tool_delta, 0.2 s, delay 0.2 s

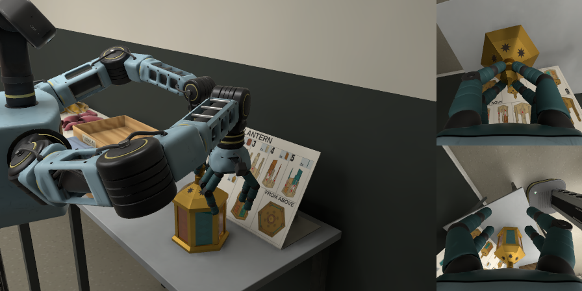R 26 433 801, 0 100 0, -97 0 -25, 55, tips 18 -36 131, 19 36 131, -19 36 131, -19 -36 131. L -47 472 1082, 0 100 0, -48 0 88, 8, tips 19 12 132, 19 -13 131, -19 -13 131, -19 13 131. Base. Camera 704, 0 35 94, 100 -1 0

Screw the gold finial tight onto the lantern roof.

R500500500500500500501t500500500i500501500m500500500r500500500 L500501504500500523492t500491496i500510495m500511495r500488496 B500500500
